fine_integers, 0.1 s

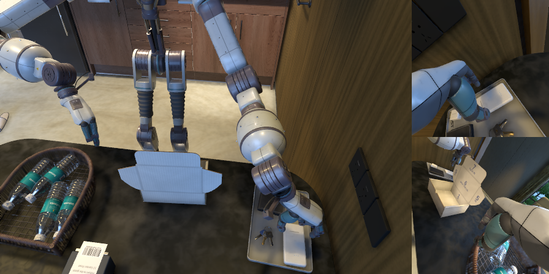R 546 -122 177, 14 9 -99, 80 58 17, 11, tips 21 36 153, 23 80 155, 8 54 93. L 813 590 88, -2 0 -100, -14 -99 0, 47, tips 21 -12 153, 21 -104 154, 8 -54 93. Base. Camera 1261 336 910, -72 -5 -70, -7 100 0
54647,-12209,17689,13879,27164,2263,1057,2110,3596,15337,2333,7959,15472,847,5427,9289,81335,59048,8777,-31301,2259,261,4717,2107,-1160,15280,2132,-10408,15447,844,-5428,9296,0,0,0

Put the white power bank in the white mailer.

54632,-12198,17675,13877,27170,2273,1089,2135,3552,15324,2313,8063,15500,843,5420,9327,81755,59426,5710,-31273,1575,170,4715,2121,-1197,15280,2111,-10383,15447,851,-5426,9261,-1,0,1
